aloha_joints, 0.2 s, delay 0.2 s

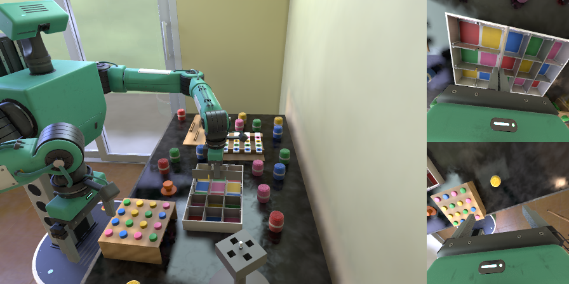R joints 113 72 -100 109 101 -98 38, 509 -415 241, 0 0 -100, 0 -100 0, 110. L joints 86 16 -89 78 86 -89 72, 654 23 92, 0 0 -100, 18 -98 0, 2. Torso joints 479. Base. Camera 873 -715 684, -25 82 -51, 96 28 -4
[1.499, 0.280, -1.555, 1.361, 1.502, -1.549, 1.260, 0.02, 1.975, 1.249, -1.751, 1.910, 1.757, -1.719, 0.663, 1.00, 0.479, 0.000, 0.000, 0.000]

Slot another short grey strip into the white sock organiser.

[1.479, 0.276, -1.563, 1.355, 1.484, -1.534, 1.256, 0.00, 1.975, 1.250, -1.751, 1.911, 1.757, -1.719, 0.663, 1.00, 0.479, 0.000, 0.000, 0.000]
